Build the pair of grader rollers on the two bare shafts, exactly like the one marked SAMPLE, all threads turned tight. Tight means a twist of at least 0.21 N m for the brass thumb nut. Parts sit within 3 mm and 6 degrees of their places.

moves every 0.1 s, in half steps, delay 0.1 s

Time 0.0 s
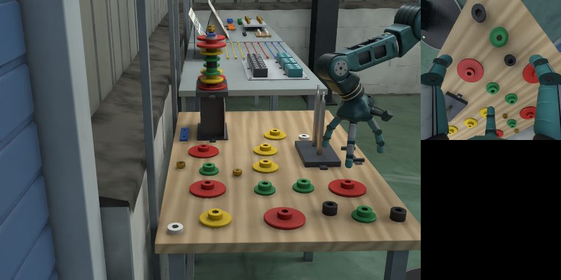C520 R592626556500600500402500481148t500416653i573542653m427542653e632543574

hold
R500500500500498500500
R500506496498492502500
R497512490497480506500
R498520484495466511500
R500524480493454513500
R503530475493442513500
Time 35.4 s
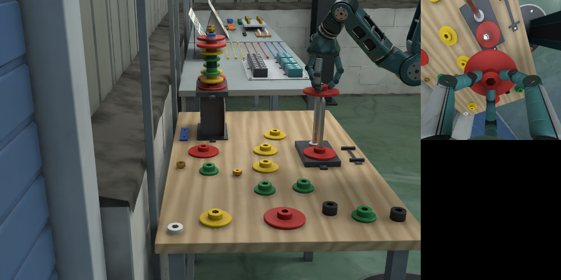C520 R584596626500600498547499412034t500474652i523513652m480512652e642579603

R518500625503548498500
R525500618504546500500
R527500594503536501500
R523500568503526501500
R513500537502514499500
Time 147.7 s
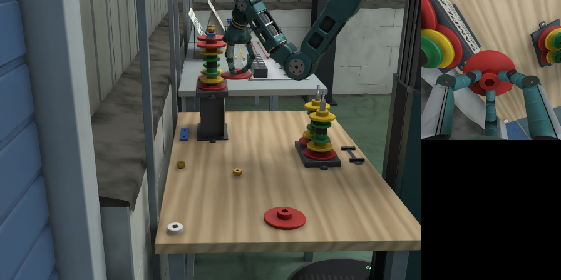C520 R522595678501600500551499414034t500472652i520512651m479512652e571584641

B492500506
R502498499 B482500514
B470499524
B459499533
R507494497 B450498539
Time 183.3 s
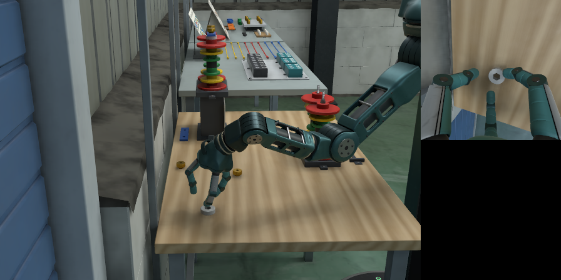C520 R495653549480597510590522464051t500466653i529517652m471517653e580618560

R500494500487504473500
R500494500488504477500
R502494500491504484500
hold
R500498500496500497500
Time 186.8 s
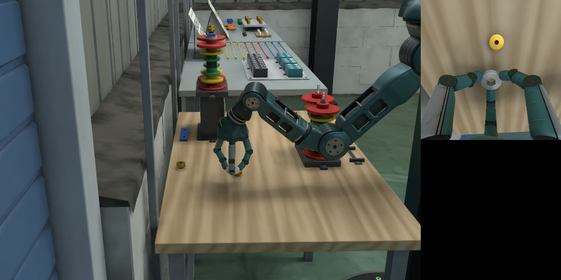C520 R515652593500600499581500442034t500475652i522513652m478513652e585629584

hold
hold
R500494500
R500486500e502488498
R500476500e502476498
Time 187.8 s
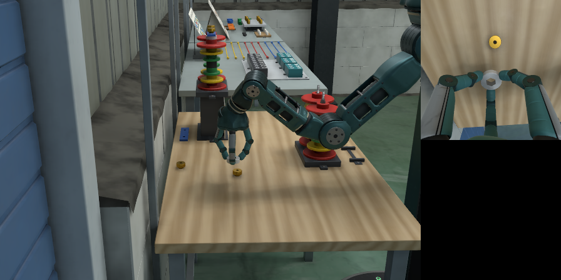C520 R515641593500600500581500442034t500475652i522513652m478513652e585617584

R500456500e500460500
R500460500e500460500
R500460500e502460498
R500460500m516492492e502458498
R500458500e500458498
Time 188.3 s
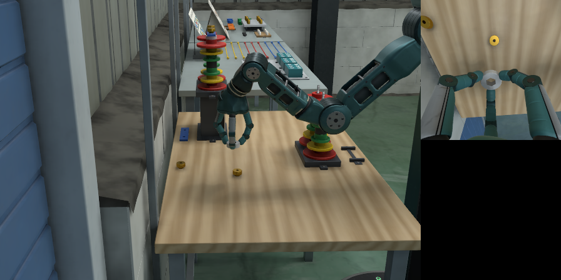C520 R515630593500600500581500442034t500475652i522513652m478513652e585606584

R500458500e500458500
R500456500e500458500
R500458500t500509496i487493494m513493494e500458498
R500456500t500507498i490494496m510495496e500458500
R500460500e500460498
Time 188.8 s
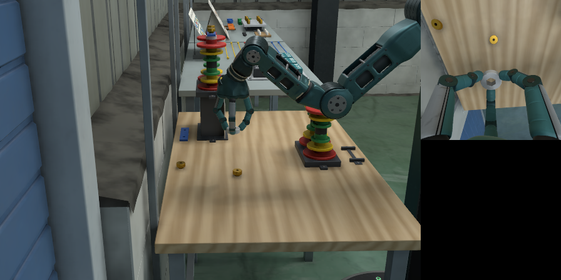C520 R515618593500600500581500442034t500475652i522513652m478512652e585595584

R500460500e502460498
R500460500t500508497m511495495e502458498
R500456500e502456498
R500454500e500456500
R500456500e500458500
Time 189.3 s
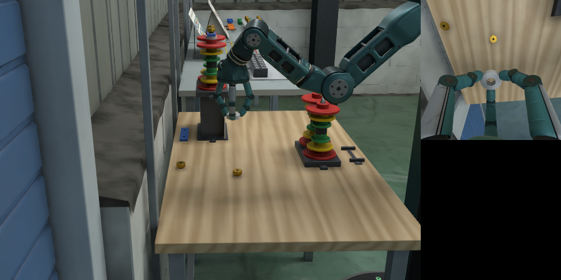C520 R515607593500600500581500442034t500474652i522513652m478513652e585584584

R500458500e500460498
R500460500e500460498
R500460500e500460498
R500460500e500460498
R500460500e500460498
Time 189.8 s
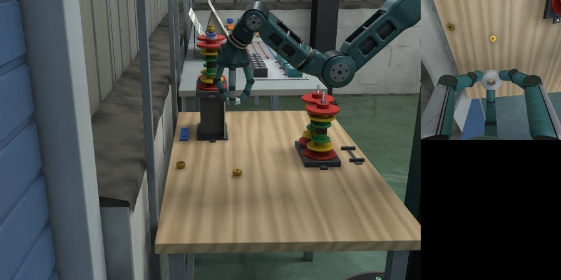C520 R515597593500600500581500442034t500474652i522513652m478513652e585575584

R500460500e502460498
R500466500e504462499
R500476500e506470499
R500486500e504482499
hold
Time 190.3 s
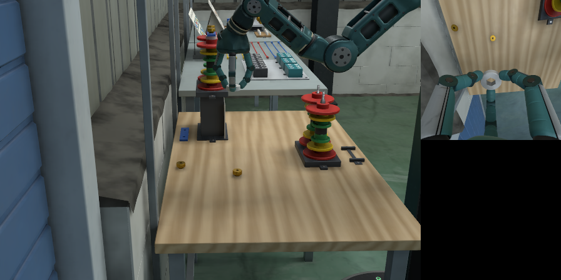C520 R515588593500600500581500442034t500474652i522513652m478513652e585564584

hold
R518498524500504500500
R539498550500508500500
R563500575500512500500
R578498591500516500500
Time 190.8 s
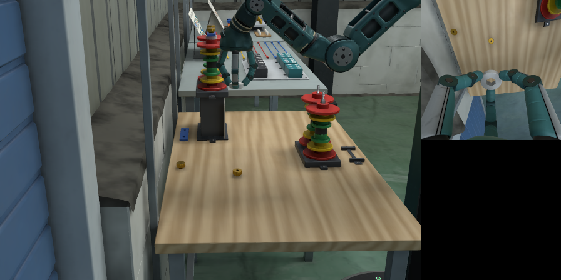C520 R519588598500600500579500439034t500474652i522513652m478513652e588566587

R590498593500518500500i489493495m511494495
R595500586500518498500t500510496i487492494m513493494
R599500578500518498500t500511495i486491493m515492493
R604500571500518498500t500512495i485491493m515492493
R610500564502520498500m515492493
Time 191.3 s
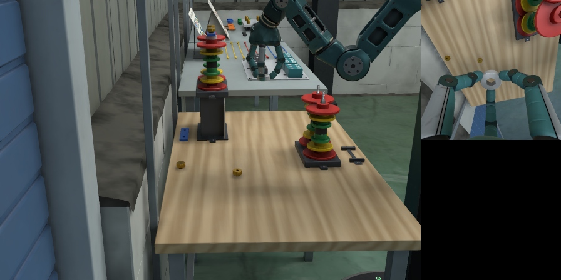C520 R545587622499600499568500426034t500475652i522513652m478513652e604577598

R613500557502520498500m515492493
R619504548500520498500
R621510540498522498500
R619524529500522498500
R611536517500520498500
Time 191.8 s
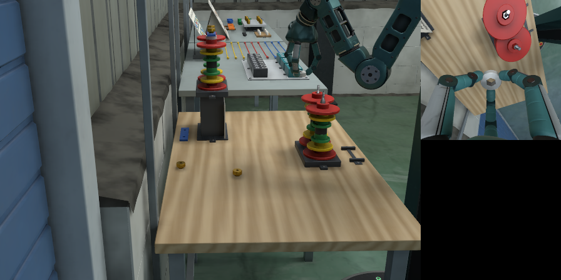C520 R576589636499600499552500415034t500475652i522513652m478513652e623584600

R580544507500514498500
R544544503
R516530501500502498500
R502512500
hold
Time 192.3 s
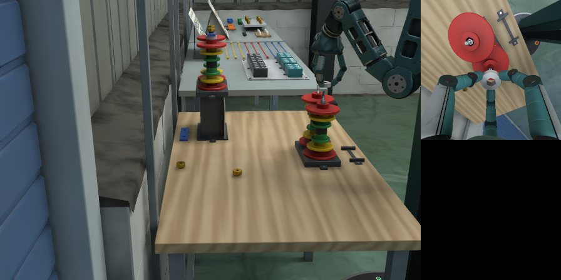C520 R591598637500600500545500411034t500475652i522513652m478513652e635587593

R500500500
hold
R502510500502504500500
R502522502502508500500
R500530502500506500500
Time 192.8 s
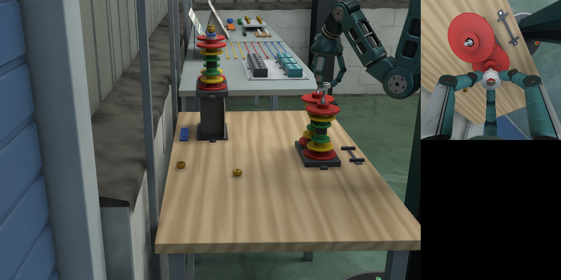C520 R590599637500600500544500410034t500475652i522513652m478513652e636587593

R498530500
R500532500
R500532500
R500532500
R500528498t500509497i489493495m512494495
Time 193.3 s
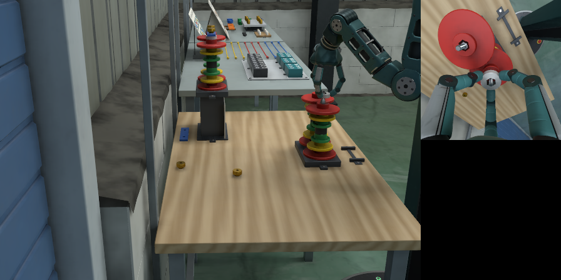C520 R590608638500600500542500409034t500475652i522513652m478513652e641588588

R500518498t500503499i496498499m504498499
Rt500499500i501500500m499500500
Rt500499500m499501500
Rt500498500i501501500m499501500
Rt500498500i502501500m498501500
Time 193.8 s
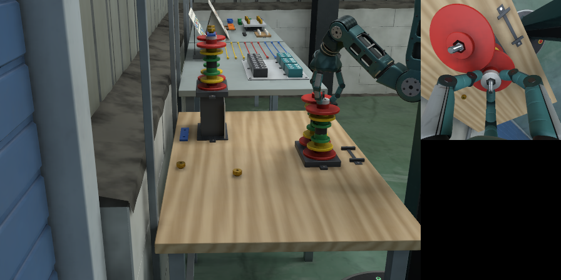C520 R590611637500600500542500409037t500473652i524514652m477513652e643588587

Rt500497500i503502500m498501500
Ri502501500
Rt500498500m498501500
Ri501501500m498501500
Rt500499500
Rt500499500
hold
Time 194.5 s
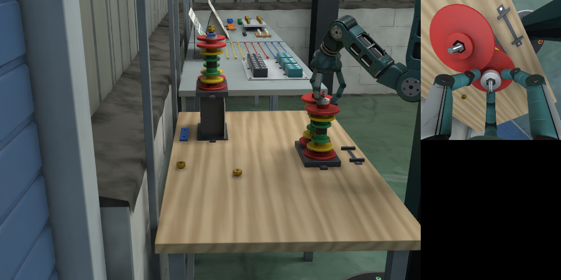C520 R590611637500600500542500409046t500469652i527516652m473516652e643588587

hold
R500482500t500498500i502501500m498501500
R500466500
R500454500
R498450500
R489456494502498500500
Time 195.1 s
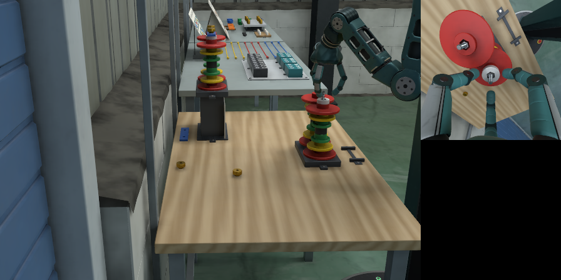C520 R590603637500600500542501409050t500467652i529517652m471517652e638588591

R479464484506496501500
R459470470511494504500
R439474456513492507500
R417480445515492509500
R401486442512492511500
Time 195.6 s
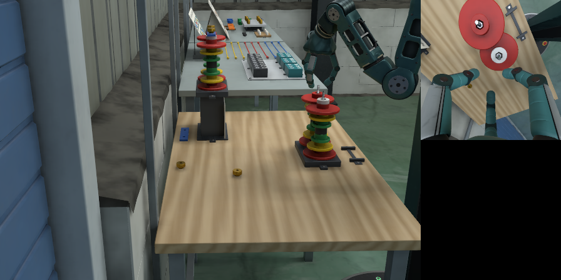C520 R577595629495599510546512412050t500467652i529517652m471517652e631587591

R391496442510494510500
R385502443508496510500
R383506441508496512500
R385510441508498514500
R386516437511500514500
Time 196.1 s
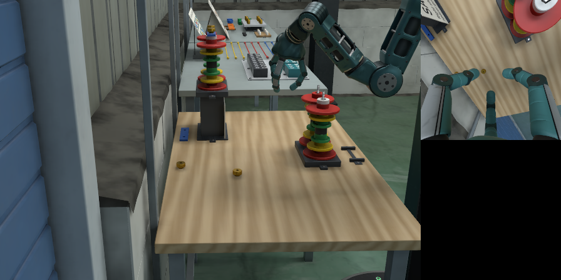C520 R547595613485597519548524416050t500467652i529517652m471517652e616583586

R386518435515500517500
R389520433520498522500
R391520434526496525500
R394518437529492528500
R402516440529488530500
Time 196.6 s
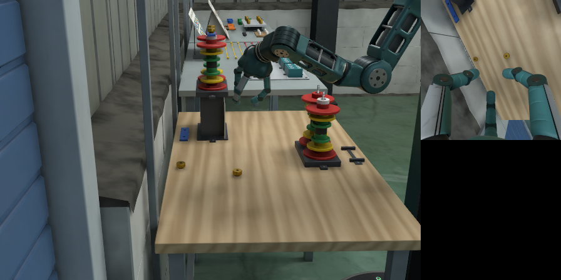C520 R520599598469588535544546423050t500467652i529517652m471517652e607579578

R422514452523486527500
R445512467517488520500
R472508486508492510500
hold
hold
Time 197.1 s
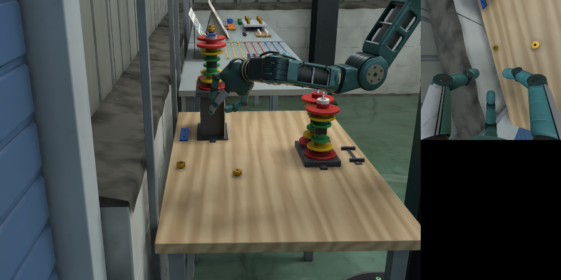C520 R504602589452576545541564436050t500467652i529517652m471517652e601575572

hold
R500500500
hold
B498500496
B491500486
B480500471
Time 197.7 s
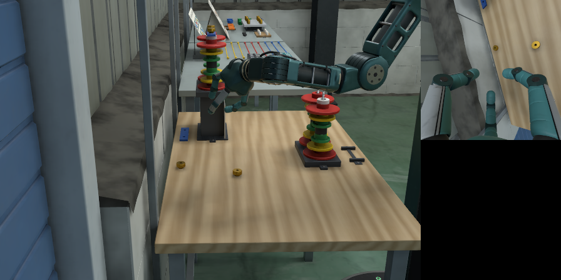C520 R504602590452576545541564435050t500467652i529517652m471517652e602575573

R505496507 B470501456
R509494509500500502500 B462502443
B456503435
R504498502 B451503430
B449503427
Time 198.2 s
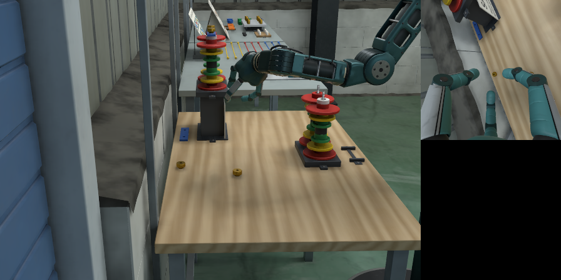C520 R524602629461575553527564429050t500467652i529517652m471517652e618575594

B450503428
B454503431
B459503439
B466502450
B474501464
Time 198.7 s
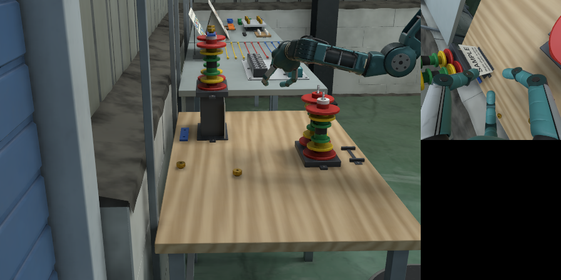C520 R560601671476575561509564424050t500467652i529517652m471517652e641575614

R495502495 B484501479
B495500492
R492502496 B507500500
B518500501
B528500500
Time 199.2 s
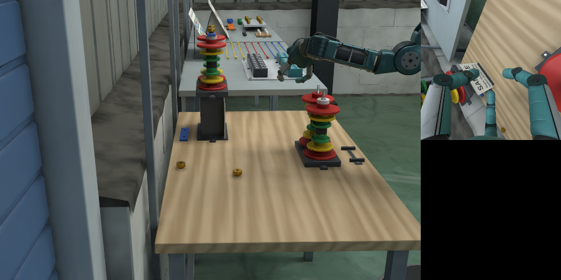C520 R567601678478575562505565424050t500467652i529517652m471517652e642575616

B538500499
B548500499
B555500499
B561500500
B566500500
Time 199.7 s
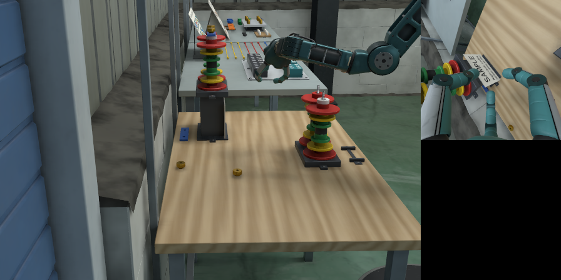C520 R543601678479575562505565424050t500467652i529517652m471517652e616575616

B568500501
B568500501
B567500501
B565500501
B560500501
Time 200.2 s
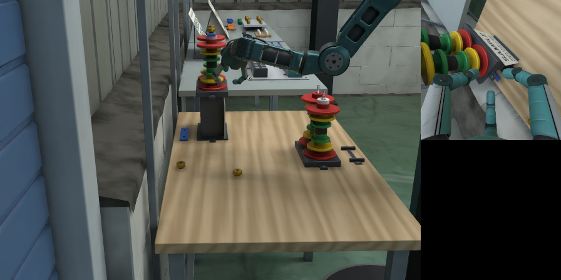C520 R510602678479575562505565424050t500467652i529517652m471517652e587575616

B554500501
B545500500
B536500500
B526500500
B515500500
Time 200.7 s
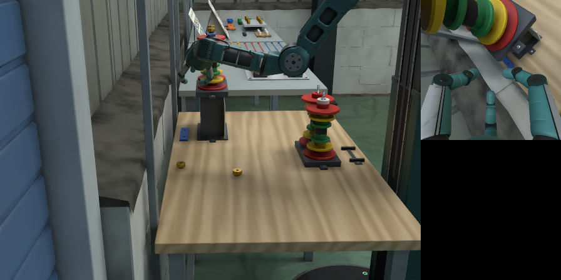C520 R481602678479575562505565424050t500467652i529517652m471517652e558575616

hold
hold
hold
hold
hold
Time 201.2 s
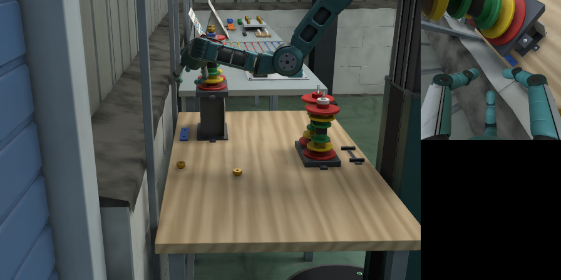C520 R480601678479575562505565424050t500467652i529517652m471517652e557575616

hold
hold
hold
hold
hold
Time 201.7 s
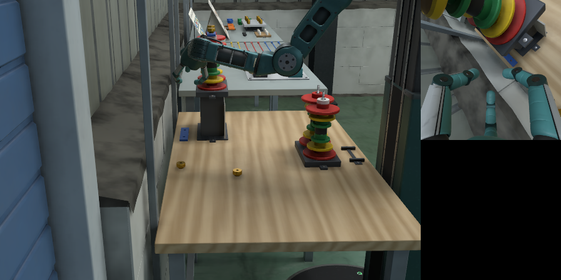C520 R479602678479575562505565424050t500467652i529517652m471517652e557575616

hold
R498504501
R500514500e500512500
R502524499e500526500
R502534499e500538500
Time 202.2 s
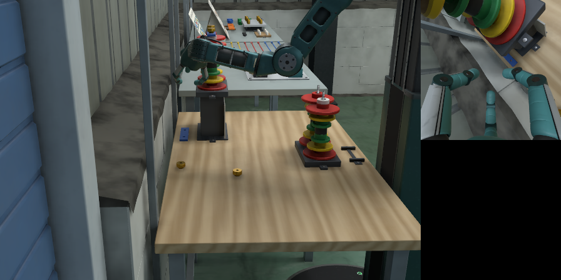C520 R479604678479575562505565424050t500467652i529517652m471517652e557578616

R500542500e500542500
R498552501e500544500
R498554501e500544500
R500548500e500544500
R500542500e500542500
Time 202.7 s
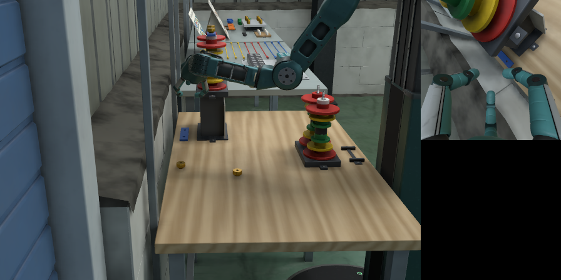C520 R479616678479575562505565424050t500467652i529517652m471517652e557589616

R500542500e500542500
R500540500e500542500
R500540500e500542500
R500540500e500542500
R500542500e500542500
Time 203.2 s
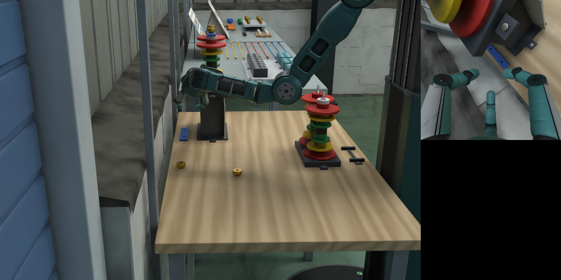C520 R479627678479575562505565424050t500467652i529517652m471517652e557600616

R500542500e500542500
R500540500e500542500
R500540500e500542500
R500544500e500542500
R500542500e500542500
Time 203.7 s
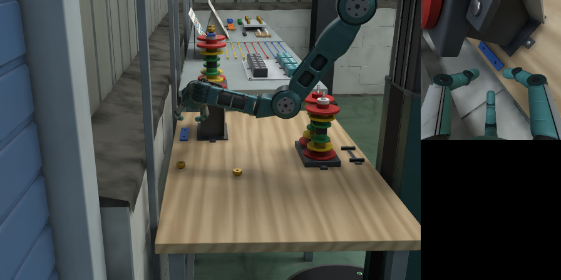C520 R479638678479575562505565424050t500467652i529517652m471517652e557612616

R500540500e500542500
R500540500e500542500
R499542498e500542500
R499540498e500542500
R500534500e500542500
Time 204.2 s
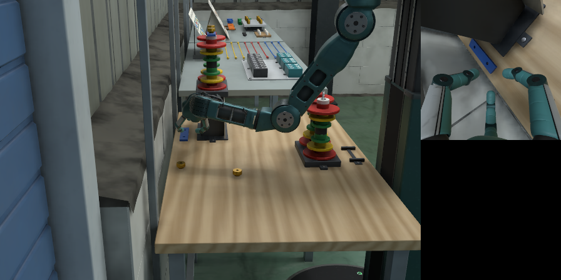C520 R479650678479575562505565424050t500467652i529517652m471517652e557623616

R500524500e500536500
R500512500e500520500
hold
hold
hold
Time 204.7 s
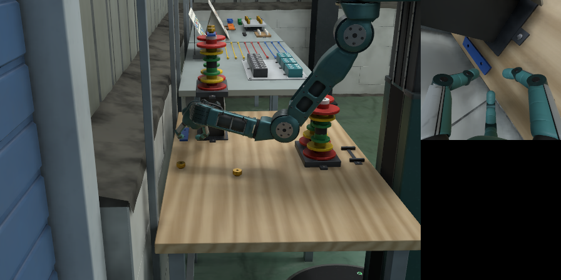C520 R479654678479575562505565424050t500467652i529517652m471517652e557627616

hold
R497500499501502497500
R495498497505504496500
R491496499506504494500
R490500501506502494500
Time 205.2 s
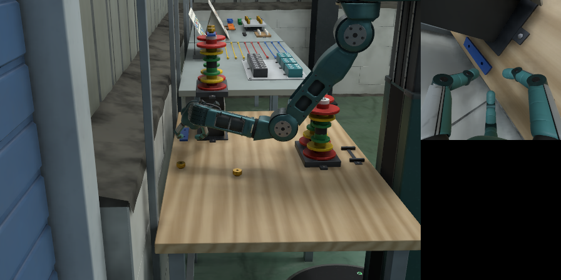C520 R478653678482574565505567426050t500467652i529517652m471517652e554626616

R488500502505500494500
R488504502503498495500
R487504504500498494500
R485506507498498494500
R488506508498498494500
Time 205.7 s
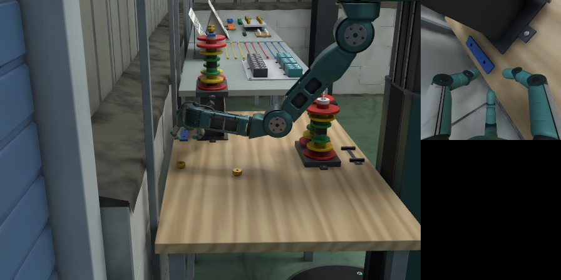C520 R475654679485574566510567427050t500467652i529517652m471517652e550623616

R490508509498500494500
R492508513497500497500
R492508515495500497500
R495510516495500497500
R497510516497498497500
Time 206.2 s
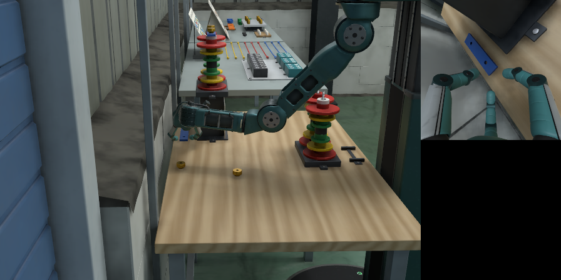C520 R473657682488576564512565425050t500467652i529517652m471517652e546619619

R497508516497498497500
R498508515
R498508515496500499500
R498508515
R498506513
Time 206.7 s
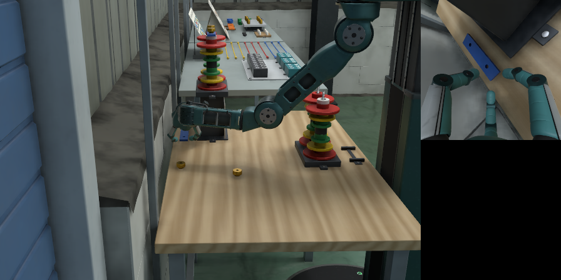C520 R472659686489578561514562423050t500467652i529517652m471517652e544617622

R500504513498500501500
R502504512
R502504514
R500504515
R498502515
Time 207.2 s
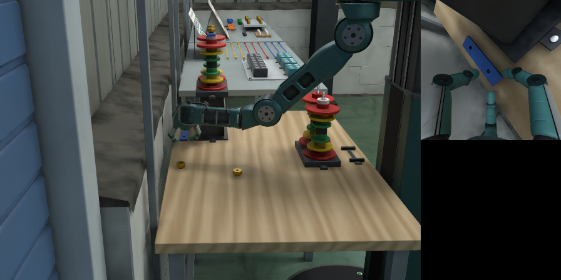C520 R472660690489579560514562422050t500467652i529517652m471517652e544616624

R498502515
R500502515
R500502515
R499502511
hold
